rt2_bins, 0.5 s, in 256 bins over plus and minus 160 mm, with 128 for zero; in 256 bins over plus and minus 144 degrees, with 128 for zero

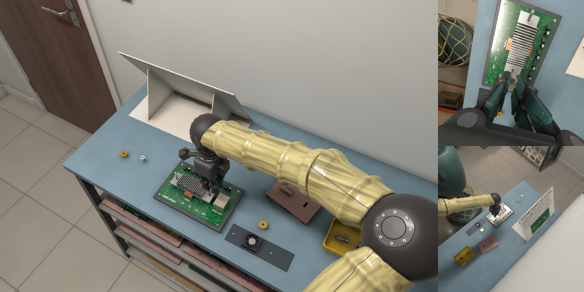R 653 -146 112, 0 -1 -100, 95 -30 0, 13. Base. Camera 129 -306 997, 59 15 -79, 22 -98 -3

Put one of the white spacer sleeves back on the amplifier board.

0 128 128 123 128 128 128 233 128 128 128
